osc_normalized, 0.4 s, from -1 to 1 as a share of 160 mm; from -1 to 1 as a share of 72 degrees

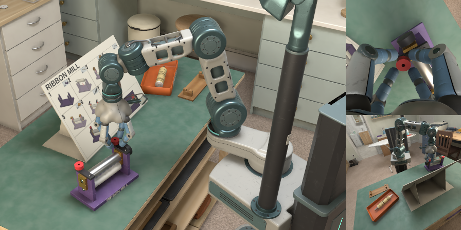R 403 366 136, 0 1 -100, -37 93 1, 34, tips 0 -26 157, 26 0 157, 0 27 158, -27 0 157. Base. Camera -579 1028 1090, 59 -55 -59, -67 -74 2

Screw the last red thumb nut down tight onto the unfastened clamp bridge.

[0.000, -0.001, 0.004, -0.002, -0.001, 0.695, 0.57, 0.000, 0.000, 0.000, 0.000, 0.000, 0.000, 0.000, 0.000, 0.000, 0.000, 0.000, 0.000, 0.000, 0.000, 0.000]
